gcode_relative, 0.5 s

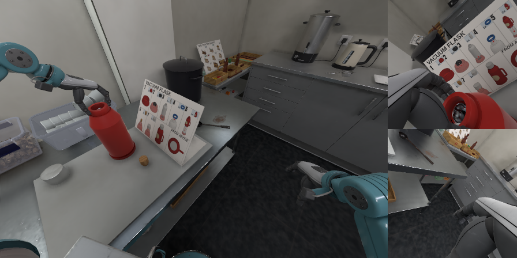R 428 -266 123, 0 0 -100, 100 0 0, 96, tips 15 -12 123, 21 106 124, 4 106 125. L 474 491 284, 0 0 -100, -96 28 0, 60, tips 16 -10 124, 22 -84 125, 4 -85 125. Base. Head 14 43. Camera 146 20 573, 71 18 -68, 25 -97 0

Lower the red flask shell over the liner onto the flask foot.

T2 G91 G1 X0.0 Y2.4 Z-0.1 A0.3 B0.0 C-52.3 S45.0
